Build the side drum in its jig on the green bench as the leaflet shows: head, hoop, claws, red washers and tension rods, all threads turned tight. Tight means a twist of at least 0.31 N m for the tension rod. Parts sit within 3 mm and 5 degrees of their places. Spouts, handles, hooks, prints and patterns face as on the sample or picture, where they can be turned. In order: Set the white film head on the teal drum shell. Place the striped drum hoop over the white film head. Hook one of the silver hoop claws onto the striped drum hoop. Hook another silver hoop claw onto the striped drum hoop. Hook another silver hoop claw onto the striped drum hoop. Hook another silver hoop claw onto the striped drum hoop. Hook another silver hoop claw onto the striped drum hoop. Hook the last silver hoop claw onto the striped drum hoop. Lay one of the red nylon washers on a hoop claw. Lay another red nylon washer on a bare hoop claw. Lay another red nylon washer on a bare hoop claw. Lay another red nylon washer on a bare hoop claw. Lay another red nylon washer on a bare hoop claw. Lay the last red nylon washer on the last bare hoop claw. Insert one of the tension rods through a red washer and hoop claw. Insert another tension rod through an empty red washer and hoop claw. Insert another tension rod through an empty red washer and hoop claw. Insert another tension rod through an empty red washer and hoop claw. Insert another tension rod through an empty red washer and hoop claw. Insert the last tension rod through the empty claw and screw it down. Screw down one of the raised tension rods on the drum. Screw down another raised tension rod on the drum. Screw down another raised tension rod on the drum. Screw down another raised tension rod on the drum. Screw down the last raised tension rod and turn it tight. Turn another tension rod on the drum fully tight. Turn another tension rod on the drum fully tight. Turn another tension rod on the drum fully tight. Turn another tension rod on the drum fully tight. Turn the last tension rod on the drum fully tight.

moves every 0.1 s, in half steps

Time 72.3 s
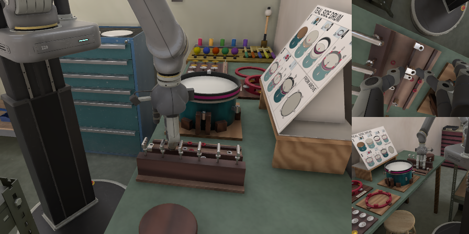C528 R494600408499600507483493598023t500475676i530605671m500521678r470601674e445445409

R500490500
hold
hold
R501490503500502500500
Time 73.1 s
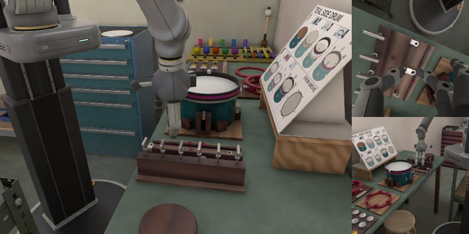C528 R496589410499600507487493599023t500475676i530601673m500521678r470600674e441439413

R526414533500514500500e478452545
R535424542500518500500e491460551
R547440554502520501500
R557456566502526501500
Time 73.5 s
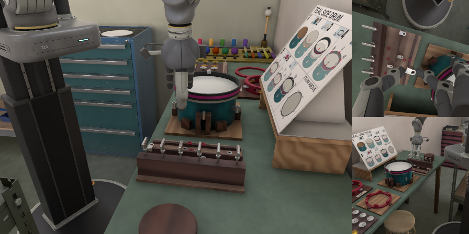C528 R502574418500600507498493600023t500475676i530601673m500521678r470600674e438430423

R564470574500530500500
R568480580500532500500
R568488580500532500500
R567492577500532500500
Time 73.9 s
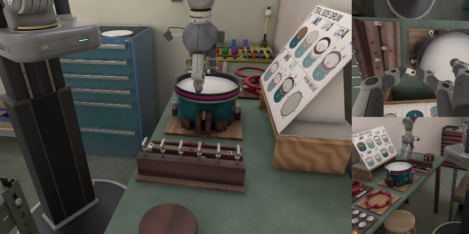C528 R519567437502600506524493597023t500475676i530601673m500521678r470600674e445430433

R568494580500532500500
R569496583500532500500
R570498584501532498500
R568500580501532498500
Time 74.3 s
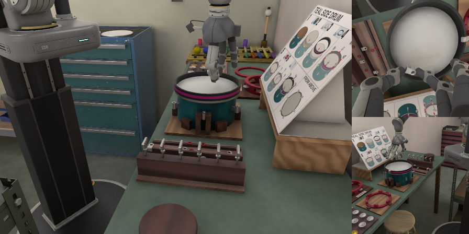C528 R534566455503600506548493587023t500475676i530601673m500521678r470600674e455435444

R566500579501532498500
R565504576501530498500
R562510573501528498500
R552516561498526499500
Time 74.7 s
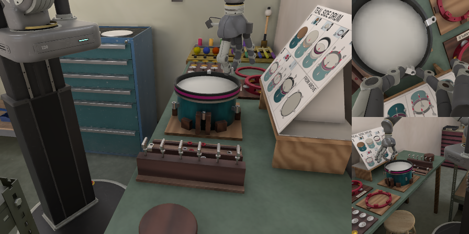C528 R549567472504600505568493573023t500475676i530601673m500521678r470600674e465443455

R541518549498520499500
R527516531501512498500
R514512518501508498500
R506506505
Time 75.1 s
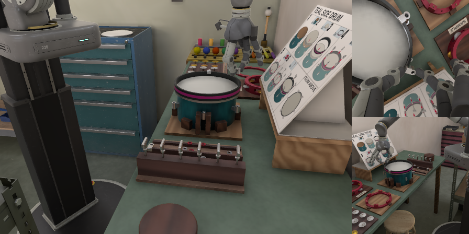C528 R555571480505600504576494565023t500475676i530601673m500521678r470600674e470449461

hold
hold
hold
hold
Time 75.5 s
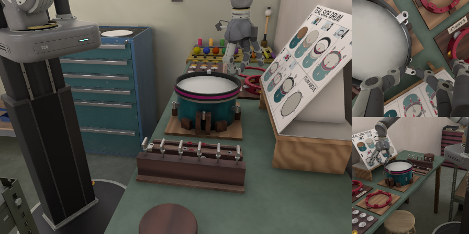C528 R556571480505600504576493565023t500475676i530601673m500521678r470600674e470449461

hold
R500502500
R502506501
R502510501
R500512500
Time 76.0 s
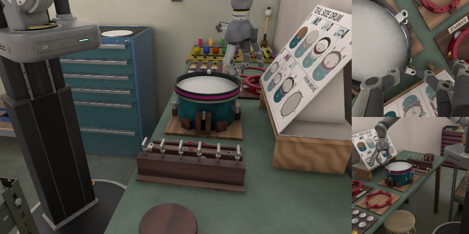C528 R556573480505600504576493565023t500475676i530601673m500521678r470600674e471450461

R496512498
R495510497
R495508497
R496508498
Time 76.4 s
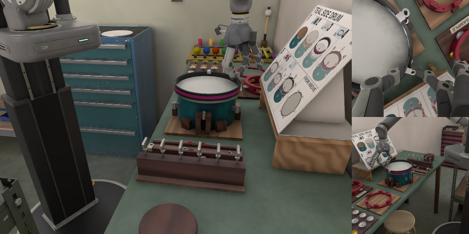C528 R555575480505600504576493565023t500475676i530601673m500521678r470600674e471451461

R500508500
R502508501
R502510501
R502508501
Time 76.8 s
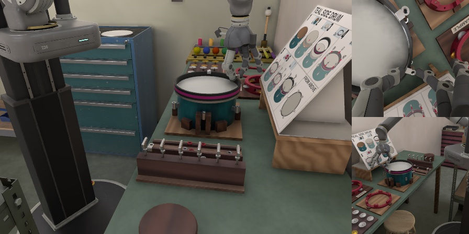C528 R555577480505600504576493565023t500475676i530601673m500521678r470600674e472452461

R503504499
R501502498t500504499i500499500m500494499
Rt500501500m500498500
Rt500499500i500501500m500501500
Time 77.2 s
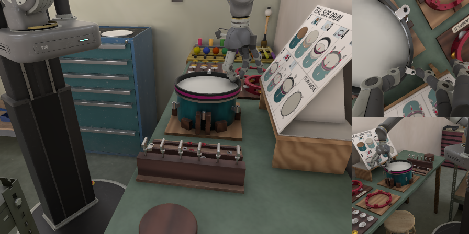C528 R556578480505600504576493565024t500475676i530600673m500522679r470600674e472453461

Rt500498500i500501500m500502500
Rt500496500m500503499
hold
Rm500502500
hold
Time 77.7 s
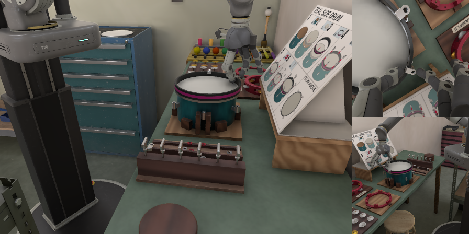C528 R556578480505600504576493565032t500471676i530601673m500526678r470600674e472453461

Rm500501500
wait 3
R500494500
R498486499
R492474494500498500500i500510494m500501500r500511494
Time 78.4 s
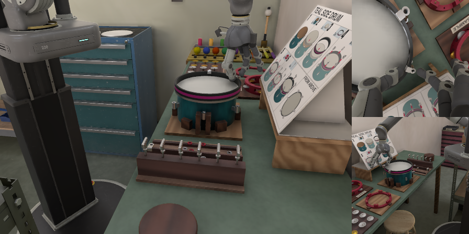C528 R555576480505600504576493565032t500471676i530602673m500526678r470601674e472452461

R483468485i500516490r500516490
R466466470500494500500i500516489r500516489
R450468456500492500500i500513490r500512491
R435476441500490500500i500508493r500509492
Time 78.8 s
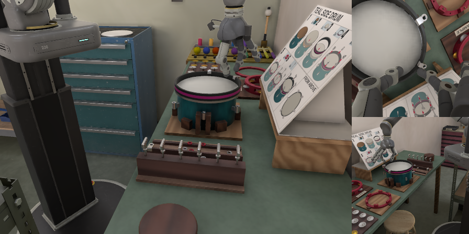C528 R547569472506600504572493569033t500471676i530620661m500527678r470619662e465443457

R424486432502486501500i500506495r500506495
R422494428501486503500r500504497
R422498428499488502500
R420500427499486502500
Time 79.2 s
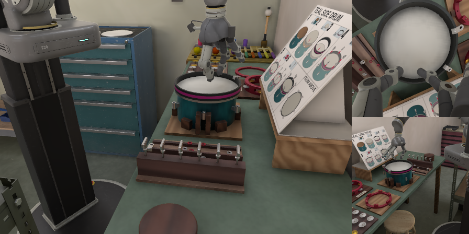C528 R529567456505600505564493576033t500471676i530625657m500527678r470625657e454433447

R418502426499486502500
R417504424502486501500
R419508425502486501500
R418514426499488502500
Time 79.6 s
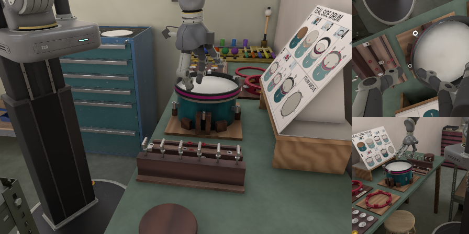C528 R511569439505600506556492583033t500471676i530625657m500527678r470624657e443427438

R418518426499488502500
R420522427499486502500e467492468
R425526430499486502500e473496469
R429538436499488502500
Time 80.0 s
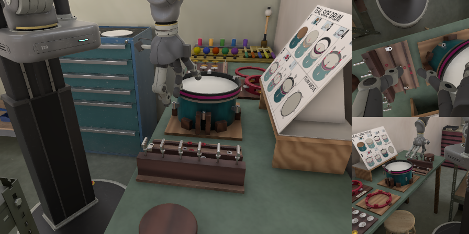C528 R493574424504600506546493588033t500471676i530625657m500527678r470624657e435425430

R433550441499490502500
R443566448500492500500
R456578458500492500500
R469576472
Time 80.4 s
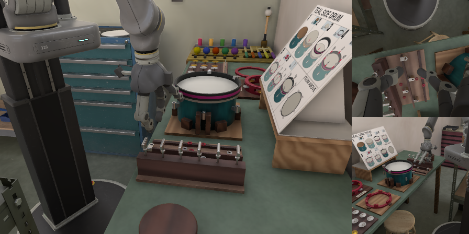C528 R482590413503600507540492591033t500471676i530625657m500527678r470624657e436431419

R478566480499498502500
R486546488498498499500
R490528493498498499500
R495512497
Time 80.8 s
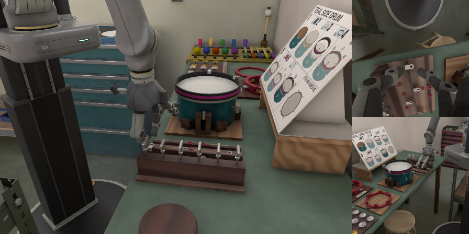C528 R479599411503600507539493592033t500471676i530625657m500527678r470624657e441438413

hold
hold
R500504500
R500510500
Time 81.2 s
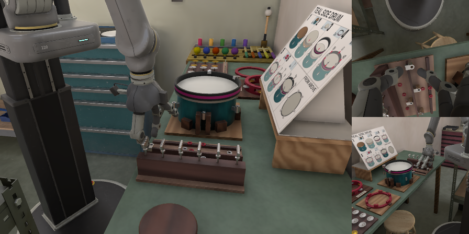C528 R479600411503600506539493592033t500471676i530625657m500527678r470624657e442439413

R502518501
R502522501
R500524500
R498522499
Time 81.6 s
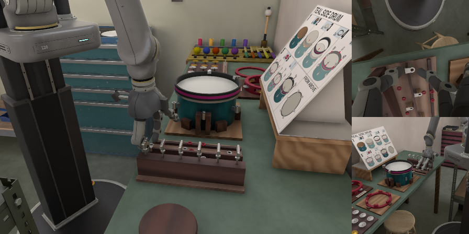C528 R479605411503600506539493592033t500471676i530625657m500527678r470624657e445442412

R498516499
R500510500
hold
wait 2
Rt500505500m500495500
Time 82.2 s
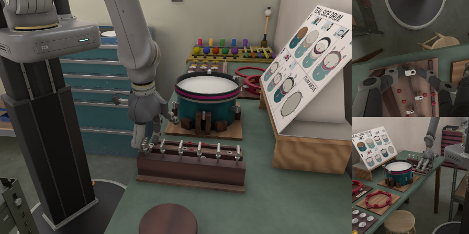C528 R479607411503600506539493592033t500471676i530625657m500527678r470624657e446444412

hold
Rt500505500m500495500
Rt500505500m500495500
Rt500500499m500495500
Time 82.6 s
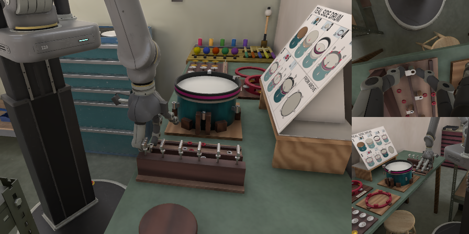C528 R479607411503600506539493592024t500475676i530625657m500522678r470624657e446444412

Rt500503499m500497499
Rt500505498i500496503m500494497r500497503
Ri500493506r500493506
Rt500506499i500493506m500494498r500491507
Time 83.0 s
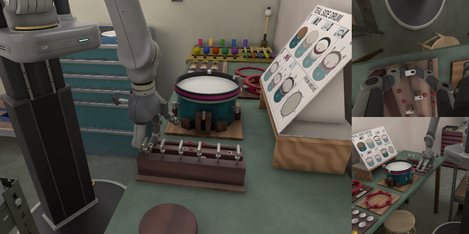C528 R479607411503600506539493592022t500476676i530621660m500521678r470621660e446444412

Ri500492506r500493506
Ri500492506m500493498r500496503
Ri500492505
Ri500492505r500499500
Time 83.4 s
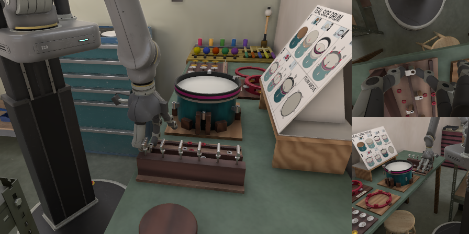C528 R479607411503600506539493592022t500476676i530613667m500521678r470611668e446444412

Rt500506498i500493504
R500496500i500493504
R500488500i500494503
R500476500
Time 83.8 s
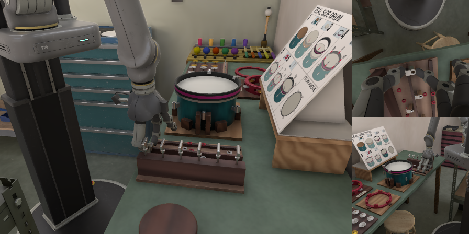C528 R479606411503600506539493592021t500476676i530603672m500521678r470605672e445443412

R500466500
R500466500
R500474500
R500484500
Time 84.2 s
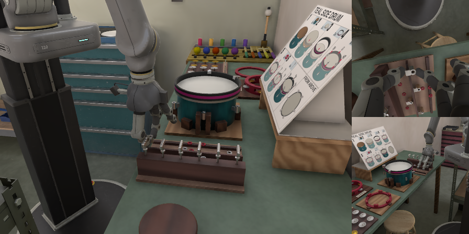C528 R479599411503600506539493592021t500476676i530601673m500521678r470605672e441438413

hold
hold
hold
R504490502500506500500
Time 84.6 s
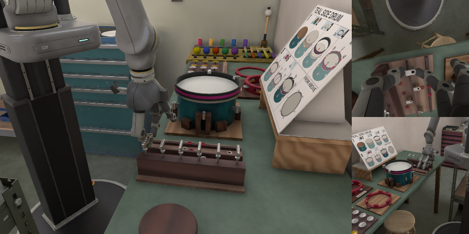C528 R479598411503600506540493591021t500476676i530601673m500521678r470605672e441438414

R507478504500514500500
R512462508500526500500
R518446513500540500500
R524436519500552500500
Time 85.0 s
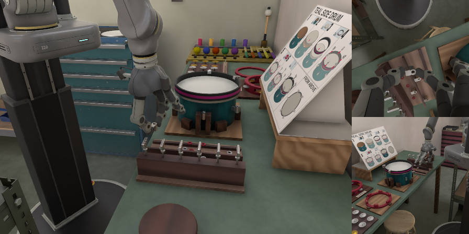C528 R483588413505600505561493579021t500476676i530601673m500521678r470605672e438432419

R527434522502562501500
R531442522502570501500
R535454524500574500500
R536468527500576500500
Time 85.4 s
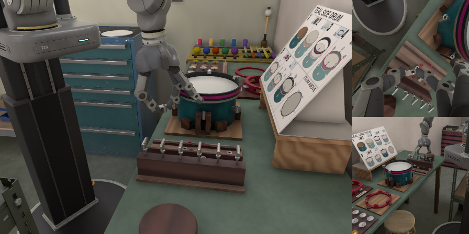C528 R490576418507600502593493535021t500476676i530601673m500521678r470605672e436424433

R538478527500578500500e522492564
R537484525500578500500
R537488525500576500500
R535488524500574500500
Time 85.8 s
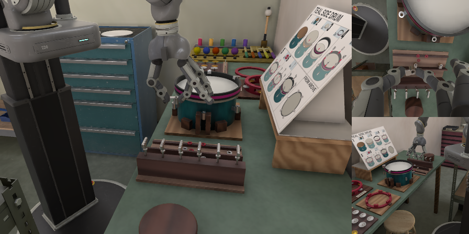C528 R498573424507600498597493475021t500476676i530601673m500521678r470605672e440423446

R535488524500574500500
R535488524500574500500
R537488525500576500500
R536486527500578500500
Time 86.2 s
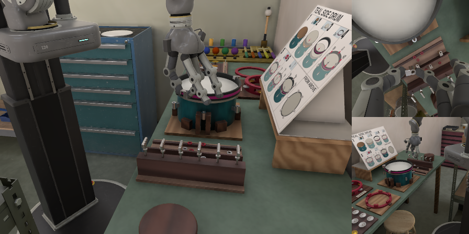C528 R506570429505600495566493426021t500476676i530601673m500521678r470605672e445425458

R537488525498578499500
R537490525498578499500
R537492525500576500500
R535498524500574500500
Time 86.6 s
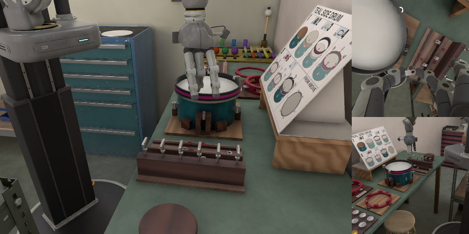C528 R514568435501600493513493401021t500476676i530601673m500521678r470605672e450428470

R534504521500570500500
R531510519500562500500
R525512517500550500500
R517510511500534500500
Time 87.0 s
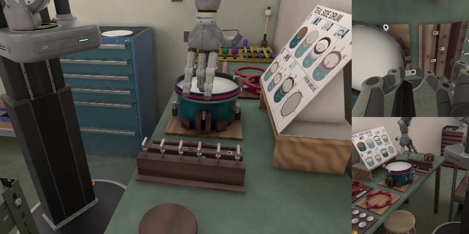C528 R520570439497600494469493405021t500476676i530601673m500521678r470605672e456435478

R508508506499520497500
hold
R500502500500502500500
hold
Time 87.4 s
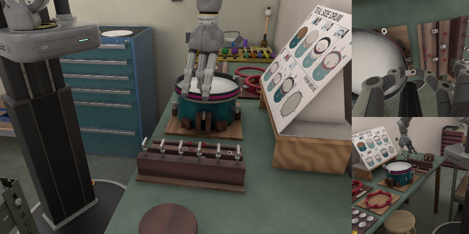C528 R521571439497600493463493407021t500476676i530601673m500521678r470605672e458437479

R500500500
hold
R499502502
R499506502
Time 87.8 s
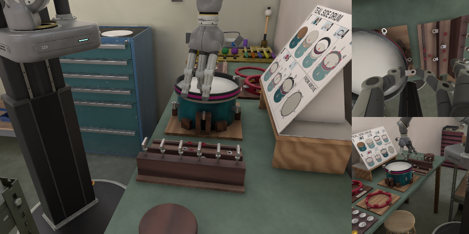C528 R521571440497600493463493407021t500476676i530601673m500521678r470605672e458437480

R500512500
R500514500
R501512503
R500508504
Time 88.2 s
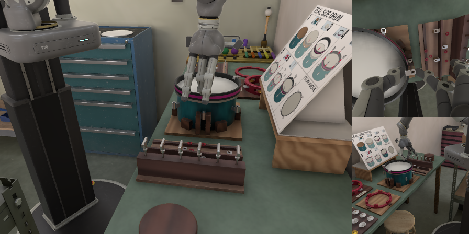C528 R521574440497600493463493407021t500476676i530601673m500521678r470605672e459438480

R500508504
R499508502
R501508498
R499508497
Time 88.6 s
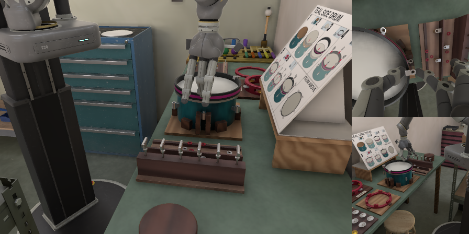C528 R521576440497600493463493407021t500476676i530601673m500521678r470605672e460439480

R498508499
R499508502
R500506500
Rt500504499i500499501m500495499r500505497
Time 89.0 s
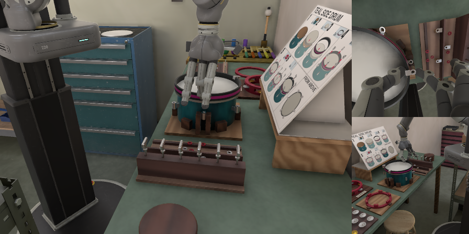C528 R521578440497600493463493407021t500476676i530601673m500521678r470605672e461440480

Rt500501500i500499500m500498500r500502499
R500500500t500499500i500500499m500501500r500499500
Rt500498500i500501500m500502500r500498501
Rt500496500i500501500m500503500
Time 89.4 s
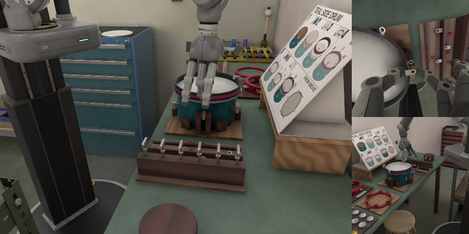C528 R521578440497600493463493407025t500475676i530601673m500523678r470605672e461440480

Rt500495500m500504500r500497502
Ri500511493r500509494
Ri500516490r500514490
Ri500516490r500512492
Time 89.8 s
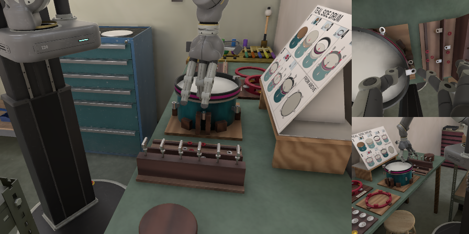C528 R521578440497600493463493407033t500471676i530610668m500527678r470611668e461440480

Ri500512491r500511492
Rt500500499i500508494r500508493
Ri500504496
Rm500501500r500504496
